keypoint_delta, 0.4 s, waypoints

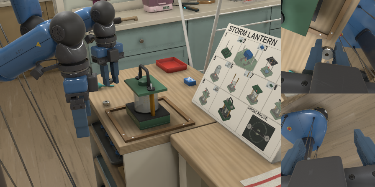R -165 378 721, 1 100 0, 10 0 -99, 94. L -131 410 1058, 0 100 0, -82 0 -57, 24. Base. Camera 539, -3 40 92, 100 8 0

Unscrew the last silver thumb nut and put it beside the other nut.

R500500500 L459574588505500514496500491 B500500500
